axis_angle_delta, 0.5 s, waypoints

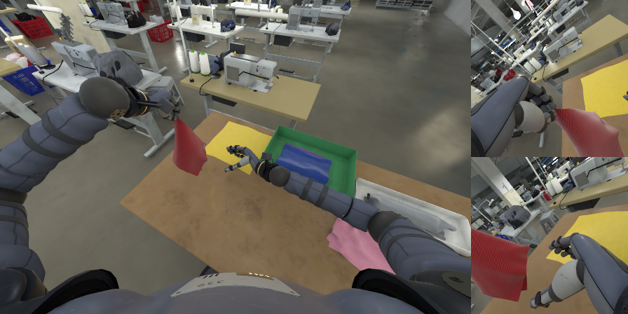R 524 28 143, 6 94 -32, 100 -6 0, 92, tips 15 -7 124, 21 100 125, 4 100 125, -13 101 122, -27 99 105. L 541 199 343, 27 -5 -96, -94 18 -27, 0, tips 15 -45 122, 21 -58 125, 4 -57 124, -12 -55 122, -28 -57 109. Base. Head 0 52. Camera 125 0 666, 61 0 -79, 0 -100 0

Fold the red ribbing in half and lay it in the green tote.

right position: 1.2 0.3 1.2; rotation: -0.34 0.01 0.94 4.7; gripper: 9.5; thumb: 0.0 0.0 0.0; index: 0.0 0.2 0.0; middle: 0.0 0.1 0.0; ring: 0.0 0.1 0.0; little: -0.1 0.1 0.0
left position: 0.0 0.0 -0.1; rotation: -0.02 0.00 -1.00 9.1; thumb: 0.2 -1.1 -0.5; index: 0.0 0.9 -0.3; middle: 0.0 0.2 -0.1; ring: 0.0 -0.1 0.0; little: 0.0 -0.1 0.0
base: 0.0 0.0 0.0
